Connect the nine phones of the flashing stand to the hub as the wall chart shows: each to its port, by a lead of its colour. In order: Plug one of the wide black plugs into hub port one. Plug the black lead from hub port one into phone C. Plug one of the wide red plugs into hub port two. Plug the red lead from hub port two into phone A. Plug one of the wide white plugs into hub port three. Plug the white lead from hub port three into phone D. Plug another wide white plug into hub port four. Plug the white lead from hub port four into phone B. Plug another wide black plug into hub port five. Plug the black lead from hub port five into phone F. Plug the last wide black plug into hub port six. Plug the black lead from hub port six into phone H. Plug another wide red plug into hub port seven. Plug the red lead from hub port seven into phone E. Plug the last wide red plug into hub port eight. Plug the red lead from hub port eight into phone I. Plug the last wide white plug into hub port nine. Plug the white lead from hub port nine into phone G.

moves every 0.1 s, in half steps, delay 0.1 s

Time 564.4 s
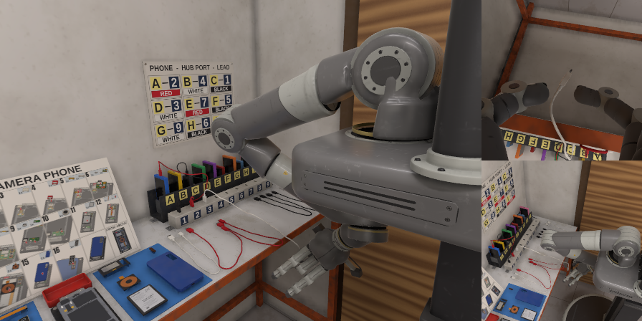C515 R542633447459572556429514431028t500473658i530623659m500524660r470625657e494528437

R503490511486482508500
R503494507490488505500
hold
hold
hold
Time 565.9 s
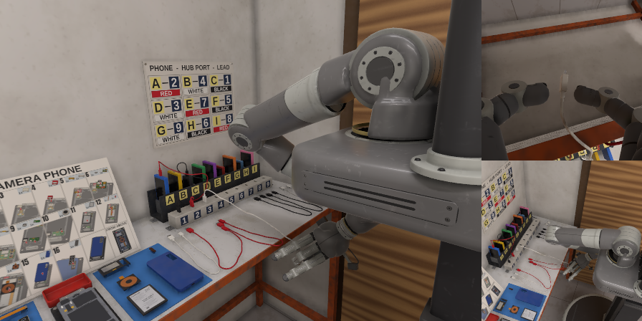C515 R539638452436572528434469432028t500473658i530623659m500524660r470625657e504530446

R484502507e486500489
R491500504500500500500e491500492
R495500501
R497500501
hold
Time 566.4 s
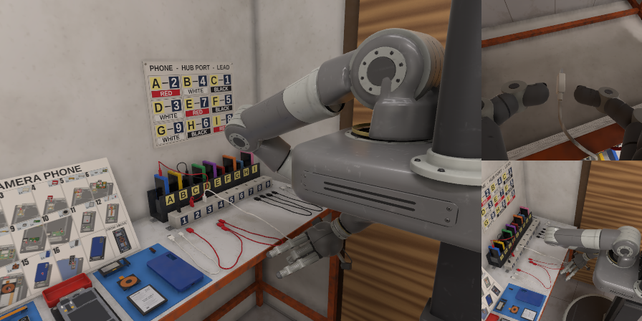C515 R535639454436572527434466433028t500473658i530623659m500524660r470625657e501530444

hold
R504498498
R508498495
hold
R503500499
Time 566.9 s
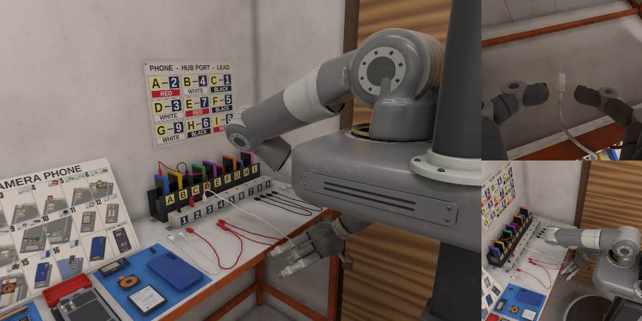C515 R536638453436572527434466433028t500473658i530623659m500524660r470625657e502530445

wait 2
Rt500505500i500502498m500496500
Rm500495500
Rt500505500
Rt500504500m500495500
Rm500495500
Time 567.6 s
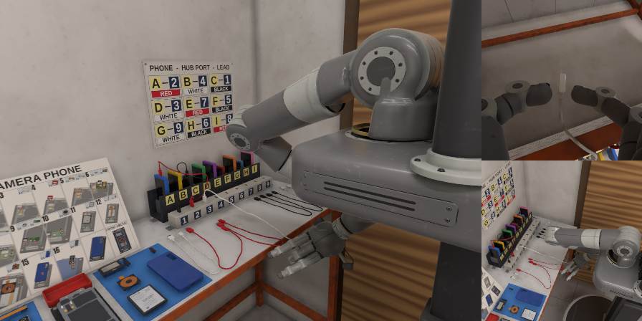C515 R536638453436572527434466433020t500477658i530622660m500520660r470625657e502530445

Rt500503500m500495500
Rt500503500m500495500
Rt500504499m500495500
Rt500504499m500495500
Rt500504499m500495500
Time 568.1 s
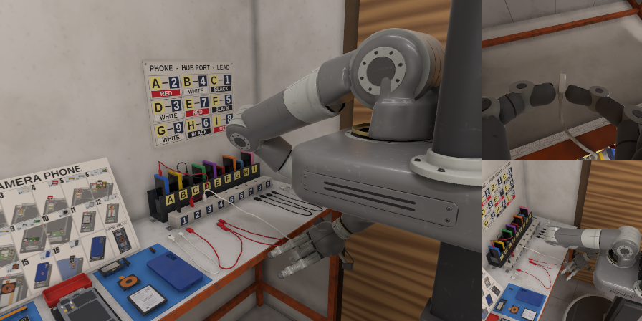C515 R536638453436572527434466433009t500481658i530622660m500514660r470625657e502530445

Rt500499500m500499500
Rt500504497i500501499m500493495r500497503
Rt500509494i500498502m500485490r500493506
Rt500513492i500494505m500480486
Ri500492506m500482489r500492506
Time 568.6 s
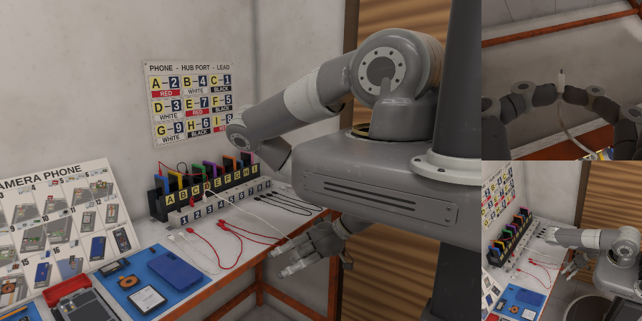C515 R536638453436572527434466433003t500483657i530621661m500510658r470623659e502530445

Rt500513494i500491507m500481489r500492506
Ri500493505r500492506
Ri500493505r500492505
Rt500512493i500496503m500480488r500492505
Ri500505496r500508494
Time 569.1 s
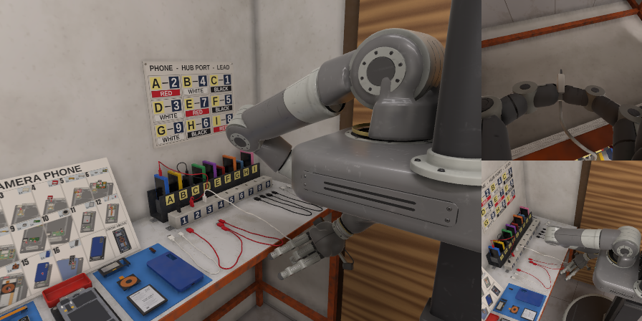C515 R536638453435572527434466433001t500485657i530610669m500510659r470612667e502530445

Rr500512491
Ri500505496r500512491
Ri500505496r500511490
Rr500506494
Rr500503497
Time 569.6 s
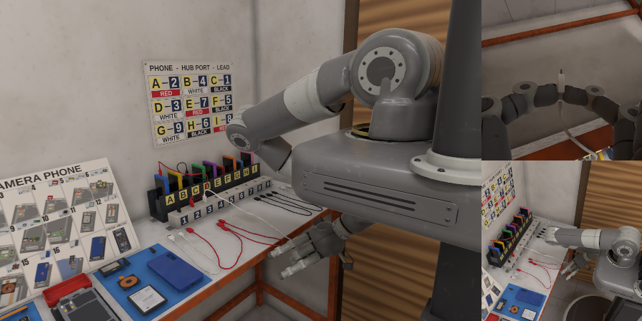C515 R536638453435572527434466433001t500485657i530610669m500510659r470623659e502530445

Rr500499501
hold
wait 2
R500488500
R500474500
R500456500
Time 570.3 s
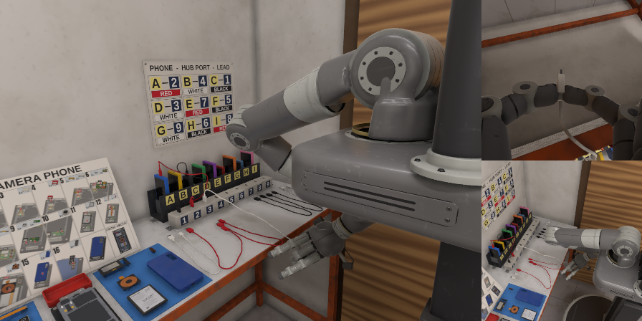C515 R536637453436572527434466433001t500485657i530610669m500510659r470624657e502529445

R500440500
R500422500e489444510
R499412502e486434508
R494410506e483432501
R488410512
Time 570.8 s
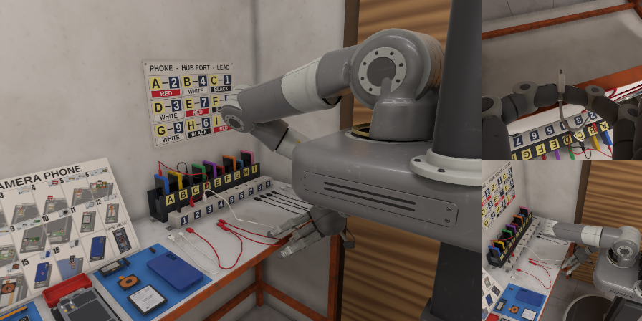C515 R536619453436572527434466433001t500485657i530610669m500510659r470624657e499515447

R479414523
R470418534503500499500
R462420545e452430452
R455422552504500498500
R452428553504500498500
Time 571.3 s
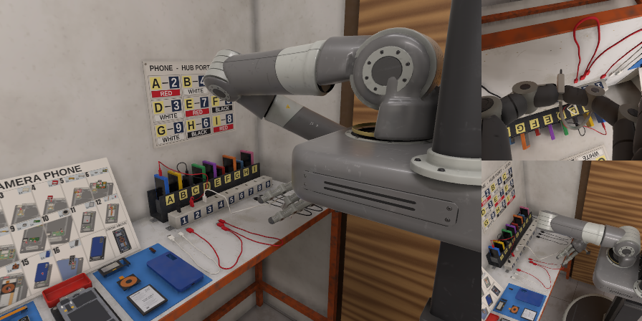C515 R530595461437572528433467433001t500485657i530610669m500510659r470624657e489494440

R452430553504500498500
R451434555504500498500e464454436
R449436553504500498500e466466436
R449438553507500497500e472472439
R448440555507500497500e473476440
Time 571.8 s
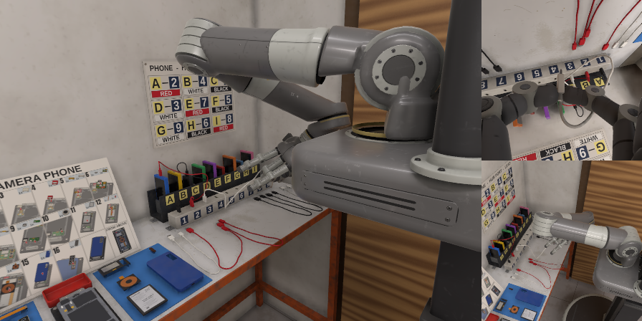C515 R516576476439574529432471432001t500485657i530610669m500510659r470624657e477480421

R444442558505502496500e478482443
R442444558505502496500e479488445
R440446557507500497500e483494455
R440450557508500495500e488498462
R438454561506500494500e487504467
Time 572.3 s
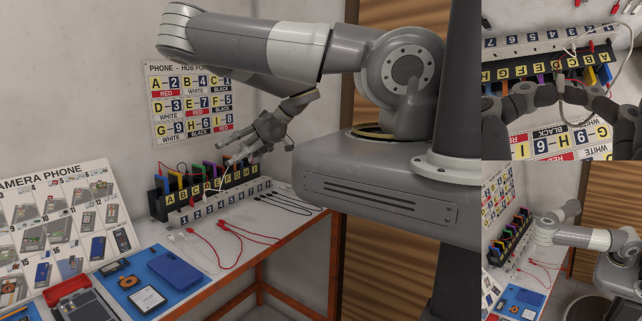C515 R501560492442575533431477431001t500485657i530610669m500510659r470624657e471476406

R435458561506500494500e489510475
R433466560508502495500e492514481
R432474559508502495500e492522486
R429484560507500492500e492532493
R430494558507500492500e491538495
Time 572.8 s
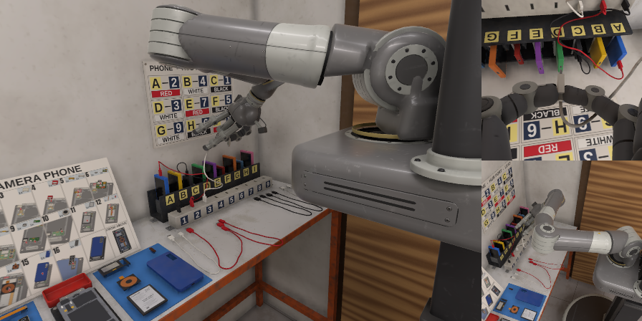C515 R482549509447576537430485430001t500485657i530610669m500510659r470624657e469479400

R430512554509502493500
R436528548509502493500
R440544541509500493500
R448552536508500495500
R456552534e499554509
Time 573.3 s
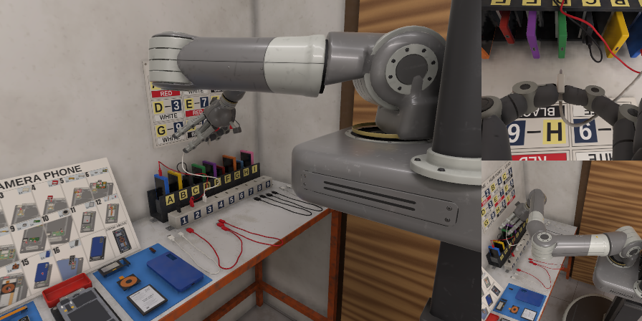C515 R463554523453578542429494430001t500485657i530610669m500510659r470624657e467490401

R464548529503500499500
R470542526
R477536523
R485530517
R491524511e504526505
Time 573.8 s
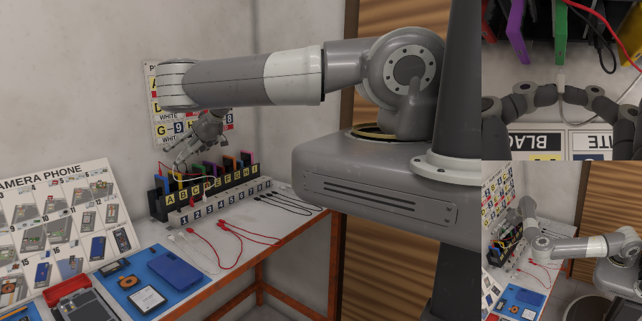C515 R453566532454578543429497430001t500485657i530610669m500510659r470624657e468501405

R496516507e503520507
R498512503
hold
hold
hold
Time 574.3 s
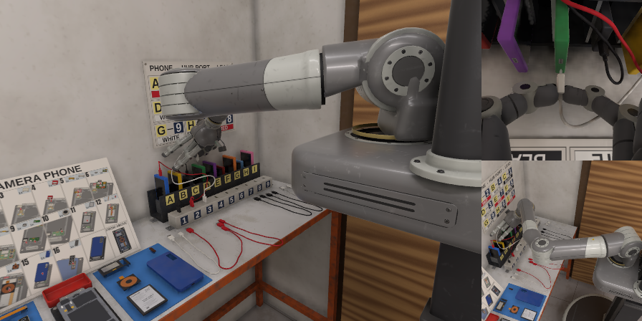C515 R451570533454577543429497430001t500485657i530610669m500510659r470624657e469505406

hold
hold
R502500501e500472507
Re501442510
Re502434508
Re505438510
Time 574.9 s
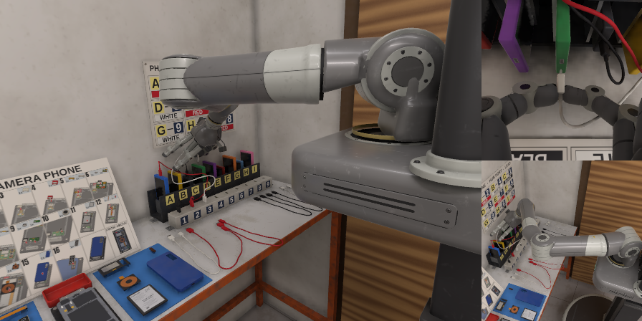C515 R451570534453577543429497430001t500485657i530610669m500510659r470624657e469498408

Re511426516
Re514430515
Re517436518
Re521436520
Re523444521
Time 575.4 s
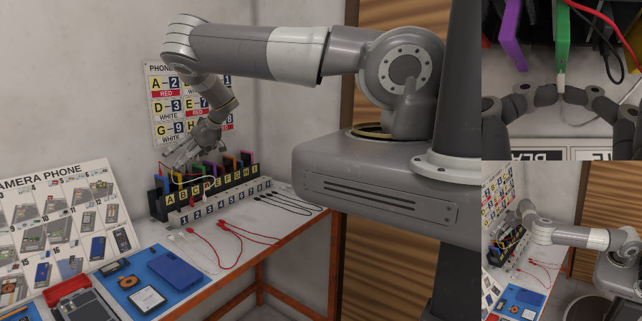C515 R451570533454577544429497430001t500485657i530610669m500510659r470624657e472481412

Re524448522
Re528448524
Re531450526
Re536448526
Re537452527
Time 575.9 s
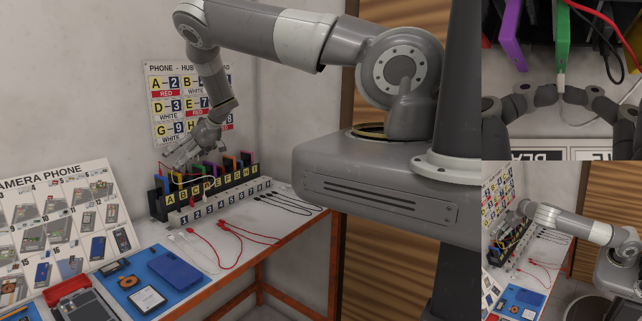C515 R451570533454577544429497430001t500485657i530610669m500510659r470624657e480466419

Re537458527
Re539462528
Re541464529
Re543468530
Re544470528
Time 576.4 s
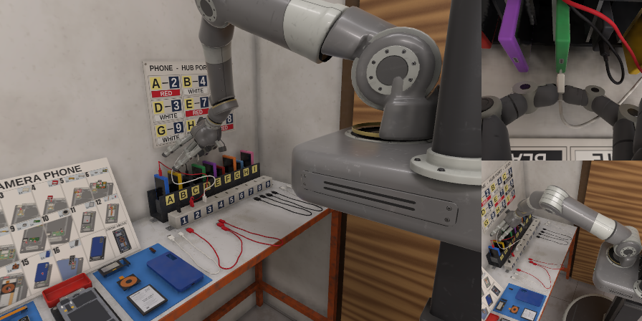C515 R451570533454577544429497430001t500485657i530610669m500510659r470624657e490455427

Re545474530
Re545476530
Re545480530
Re545484530
Re545488530
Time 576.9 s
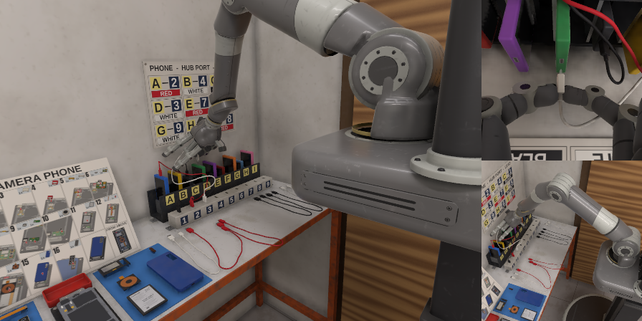C515 R451570533454577544429497430001t500485657i530610669m500510659r470624657e503448435

Re538490523
hold
hold
R498500499
hold
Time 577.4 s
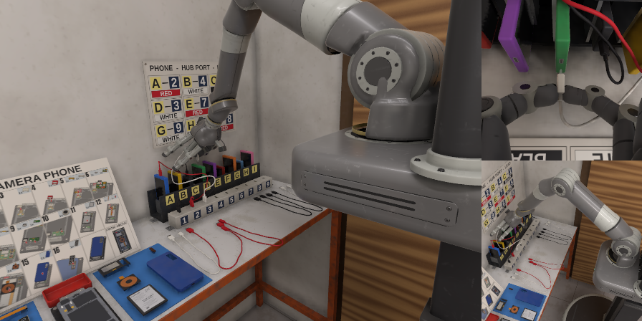C515 R451570533454577543429497430001t500485657i530610669m500510659r470624657e510446440

hold
Rr500502498
hold
hold
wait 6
R501502498500506500500
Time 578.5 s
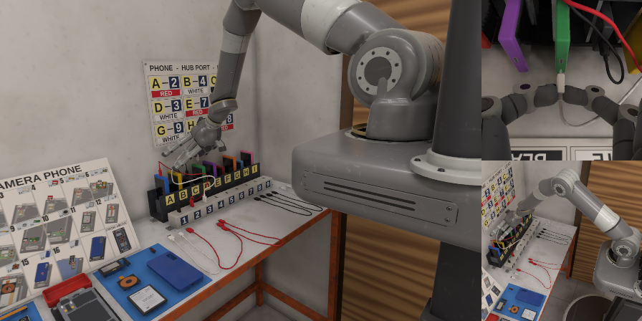C515 R451570533454577543429497430001t500485657i530610669m500510659r470626655e510446440

R501504498500510500500
R501506498502512501500
R502508497502512501500
R501510498
R500508500
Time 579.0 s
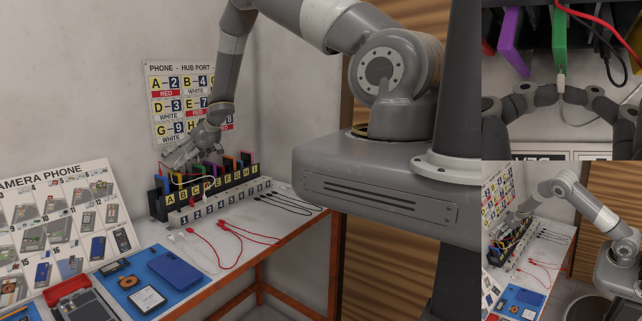C515 R452572533458577548423497437001t500485657i530610669m500510659r470626655e508446438

hold
hold
hold
R500502500
R500504500
Ri500505496
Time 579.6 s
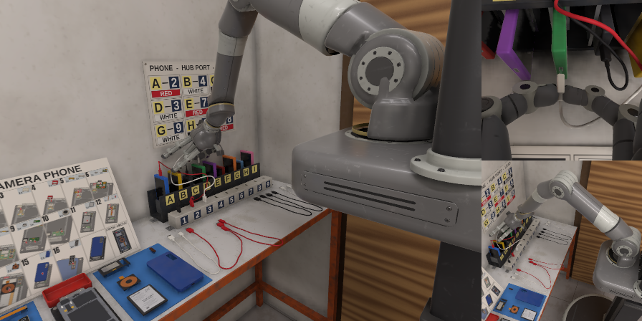C515 R452573533457577548423496437001t500485657i530611668m500510659r470626655e507447438

hold
hold
R500496500t500504498i500512490m500493497r500497503
R500490500t500509495i500509493m500486492r500494505
R499486502t500514493i500504497m500479487r500493506
R499486502t500514492i500497502r500493506
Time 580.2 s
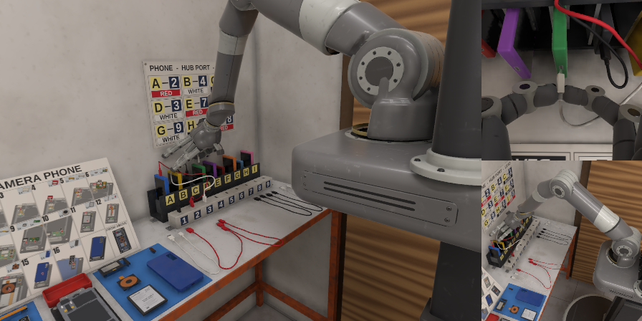C515 R452571533457577548423497437002t500484657i530616665m500510659r470623658e508446438

R500490500i500495504r500492506
Ri500496503r500492506
Ri500498501r500492506
Rr500492505
Ri500505496r500493504
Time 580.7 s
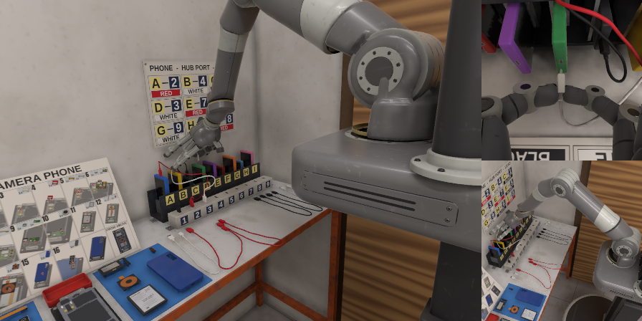C515 R452570533458577548423497437001t500485657i530609670m500510659r470612667e508445438

Ri500509493
Ri500511492
Ri500511491
Ri500510491
Ri500504496
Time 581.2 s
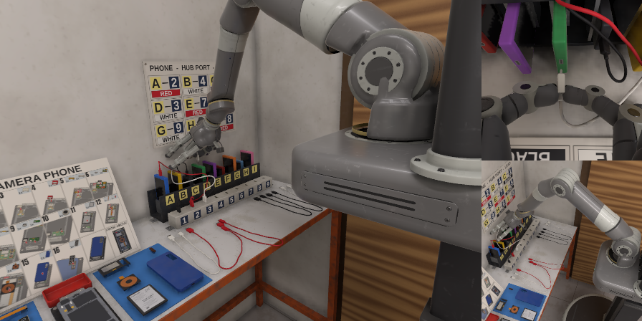C515 R452570533458577548423497437001t500485657i530621660m500510659r470606670e508445438

Ri500505496
hold
hold
hold
Ri500502498r500510494
Ri500501499r500513491
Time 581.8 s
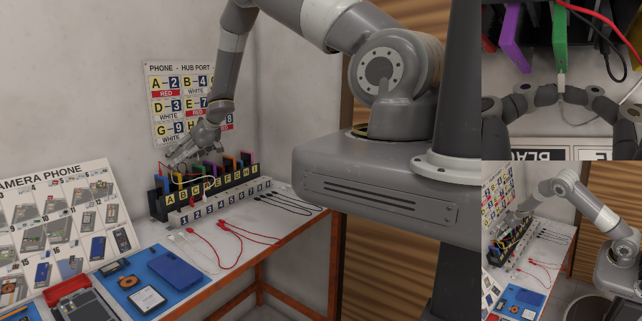C515 R452570533458577548423497437001t500485657i530625656m500510659r470606670e508445438

Rr500513491
Rr500511492
hold
Rr500506495
hold
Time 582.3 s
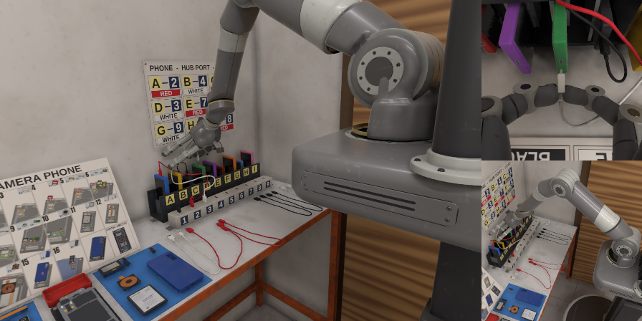C515 R452570533458577548423497437001t500485657i530626656m500510659r470623658e508445438

hold
hold
R501504498501490503500
R504506498501480505500
R505508499503478507500
R503508499503478507500
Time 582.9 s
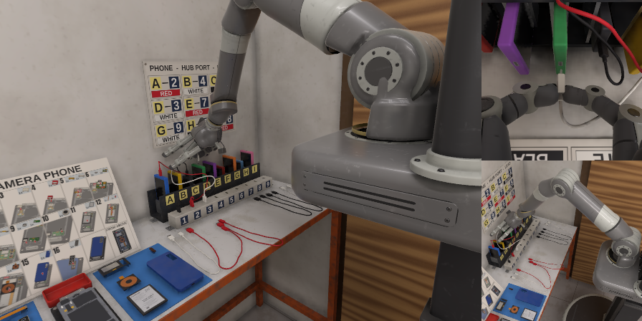C515 R452571533453576545428496431001t500485657i530626656m500510659r470624658e510446439

R501510498502486504500
R500510500
hold
hold
hold
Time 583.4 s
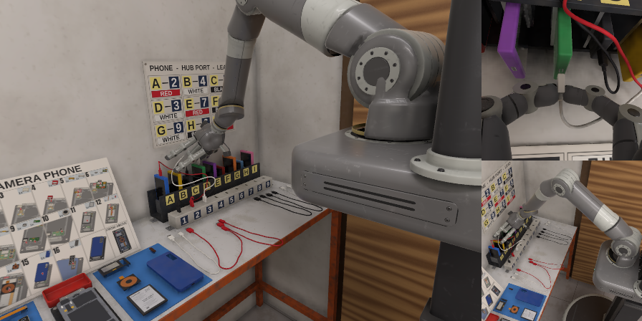C515 R452573532446574541435495424001t500485657i530626656m500510659r470624658e511448442

hold
R500502500
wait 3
R501502498
hold
R500502500
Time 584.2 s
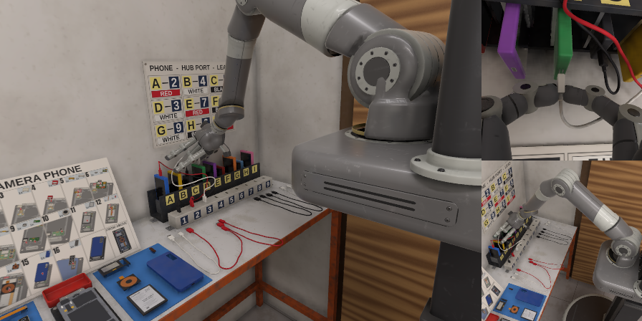C515 R452573532446574541435495424001t500485657i530626656m500510659r470624658e511448442

hold
hold
R499502502
hold
R498502503
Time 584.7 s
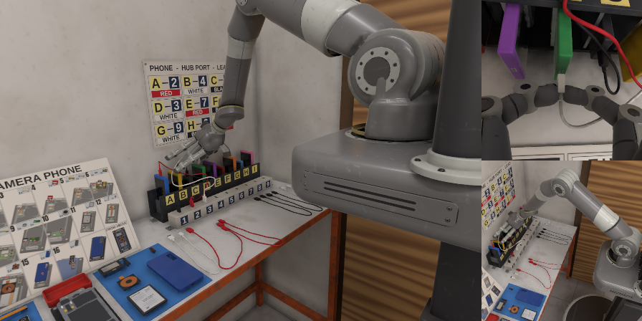C515 R452573533446574541435495424001t500485657i530626656m500510659r470624658e511448442

R496502502
R496502502
R496502502
hold
R499504502
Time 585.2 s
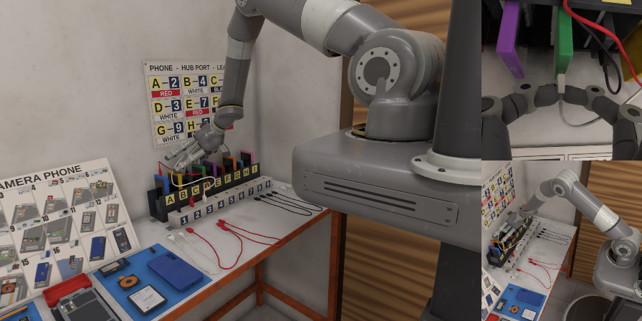C515 R452573533446574541435495424001t500485657i530626656m500510659r470624658e511449443

R499504502
hold
hold
hold
R499504502
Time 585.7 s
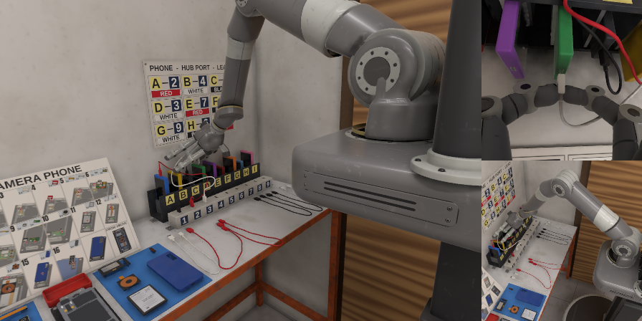C515 R452573533446574541435495424001t500485657i530626656m500510659r470624658e511449443

R496504502
R495504504
hold
hold
hold
R499506502
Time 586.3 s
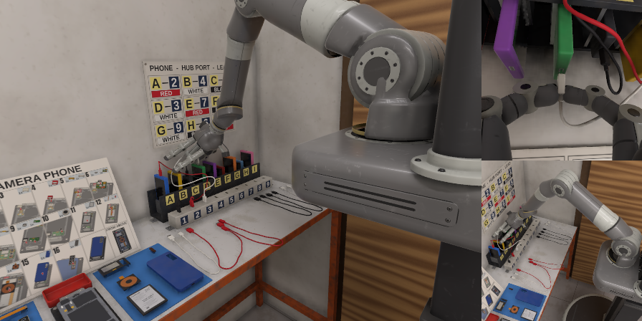C515 R451573534446574541435495424001t500485657i530626656m500510659r470624658e511449443

R499508502
R499512502
R499514502
hold
hold
R502514501
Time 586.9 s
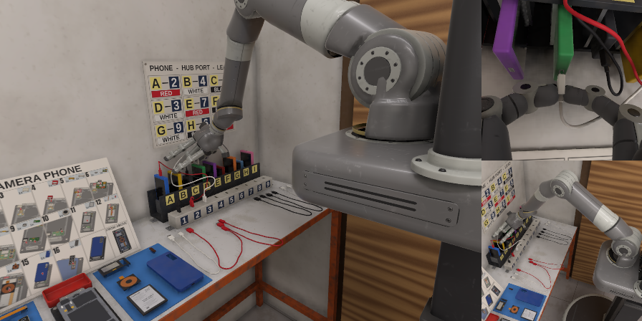C515 R451574534446574541435495424001t500485657i530626656m500510659r470624658e511450443

R502516501
R500518500
R500518500
hold
hold
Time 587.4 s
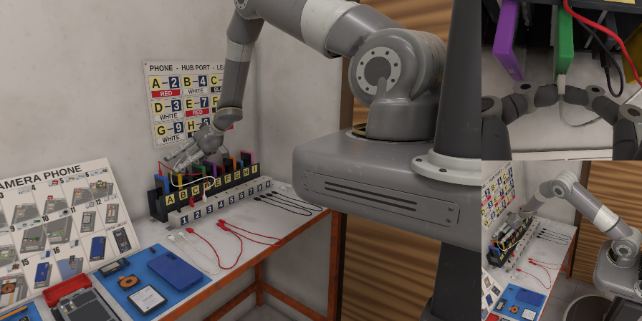C515 R451575534446574541435495424001t500485657i530626656m500510659r470624658e511450443

hold
hold
R499514502
R501516503
R501518503
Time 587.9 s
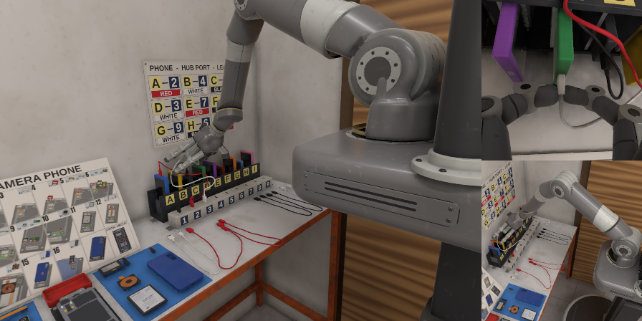C515 R451575534446573541435495424001t500485657i530626656m500510659r470624658e511451443

hold
R500518500
hold
hold
R499510502t500507496m500488494
R499502502t500499500m500499500r500501500
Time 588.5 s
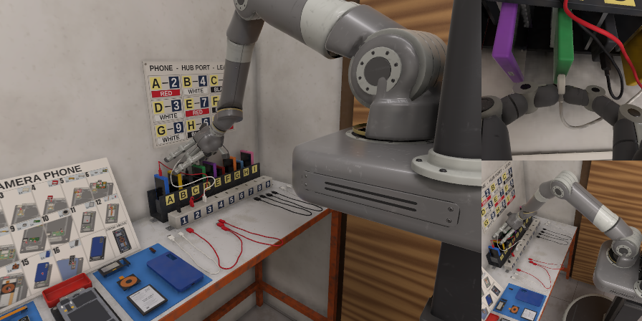C515 R451575534446573541435495424001t500485657i530626656m500510659r470624658e510451443

Rt500498500m500501500
R501502503t500497500m500502500
Rt500497500m500503500r500499501
Rt500495500m500506500r500501500
Rt500496501i500499501m500507501
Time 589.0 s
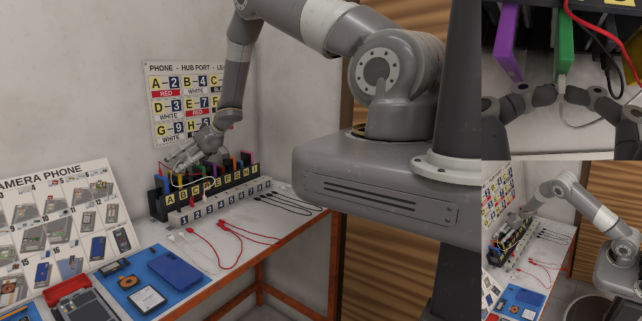C515 R451575534446574541435495424007t500482657i530626656m500513659r470624657e511451443

R500500500t500498501m500505501
Rt500498501m500504501
R502498497m500502500
R508494495i500498501r500502498
R515490490
